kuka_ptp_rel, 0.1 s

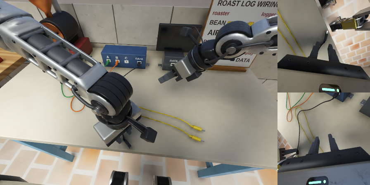R joints 119 42 -125 118 -80 32 20, 435 -60 129, 26 53 -81, 78 -61 -15, 30. L joints 104 24 -112 138 -94 70 -19, 241 68 48, 0 0 -100, -76 66 0, 29. Torso joints 396. Base. Head 5 50. Camera 117 7 414, 64 6 -77, 10 -100 0

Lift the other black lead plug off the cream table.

R: PTP_REL {A1 0.01, A2 -0.08, A3 0.01, A4 -0.02, A5 -0.02, A6 0.00, A7 0.07}
L: PTP_REL {A1 -1.12, A2 -2.69, A3 0.07, A4 -0.30, A5 -1.18, A6 -0.01, A7 2.77}
L: GRIP(18.9)
